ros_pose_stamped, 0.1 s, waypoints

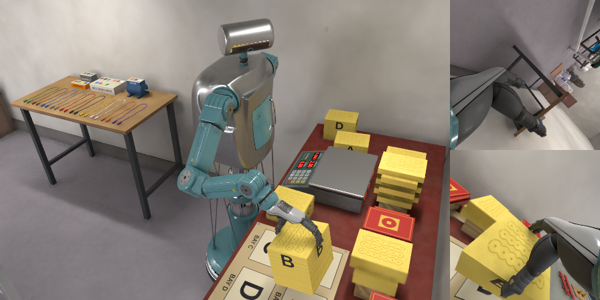R 465 -544 1070, 26 -3 -97, 96 -11 26, 96, tips 15 -25 116, 21 117 118, 4 116 119. L -379 236 740, -92 2 39, 39 1 92, 96, tips 15 12 123, 21 -106 124, 4 -106 125. Base. Camera 692 -1350 1933, -42 73 -54, 89 46 -7
right_pose: {position: {x: 0.4653, y: -0.5444, z: 1.0701}, orientation: {x: 0.740, y: 0.660, z: 0.088, w: 0.099}}
right_gripper: {position: 0.0960}
right_thumb: {thumb_x: 0.0155, thumb_y: -0.0249, thumb_z: 0.1164}
right_index: {index_x: 0.0213, index_y: 0.1166, index_z: 0.1179}
right_middle: {middle_x: 0.0041, middle_y: 0.1165, middle_z: 0.1194}
left_pose: {position: {x: -0.3793, y: 0.2358, z: 0.7397}, orientation: {x: 0.382, y: -0.399, z: -0.589, w: 0.590}}
left_gripper: {position: 0.0960}
left_thumb: {thumb_x: 0.0152, thumb_y: 0.0120, thumb_z: 0.1231}
left_index: {index_x: 0.0212, index_y: -0.1057, index_z: 0.1242}
left_middle: {middle_x: 0.0041, middle_y: -0.1062, middle_z: 0.1253}
base: {forward: 0.0000, left: 0.0000, turn_left: 0.000}

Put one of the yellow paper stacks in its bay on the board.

right_pose: {position: {x: 0.4606, y: -0.5801, z: 1.0043}, orientation: {x: 0.745, y: 0.654, z: 0.086, w: 0.102}}
right_thumb: {thumb_x: 0.0153, thumb_y: -0.0015, thumb_z: 0.1242}
right_index: {index_x: 0.0210, index_y: 0.0987, index_z: 0.1235}
right_middle: {middle_x: 0.0050, middle_y: 0.1074, middle_z: 0.1212}
left_pose: {position: {x: -0.3791, y: 0.2364, z: 0.7401}, orientation: {x: 0.382, y: -0.399, z: -0.589, w: 0.590}}
base: {forward: -0.0001, left: -0.0003, turn_left: 0.000}
